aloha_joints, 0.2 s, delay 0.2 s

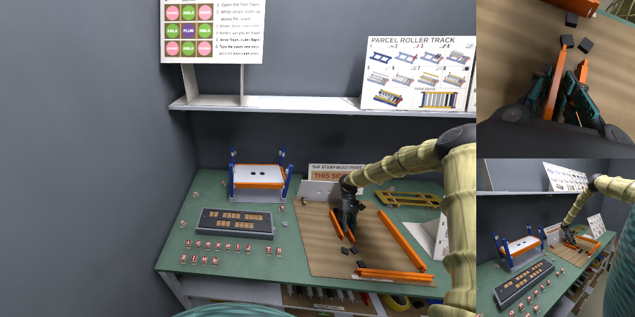R joints 111 32 8 81 -35 -69 1, 653 -505 41, -58 -2 -82, -3 100 0, 25. Torso joints 791. Base. Camera 139 7 805, 81 8 -58, 10 -100 0
[1.943, 0.564, 0.139, 1.410, -0.608, -1.197, 0.018, 0.22, 0.791, 0.000, 0.000, 0.000]

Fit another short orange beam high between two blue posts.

[1.941, 0.562, 0.139, 1.408, -0.611, -1.196, 0.011, 0.00, 0.791, 0.000, 0.000, 0.000]
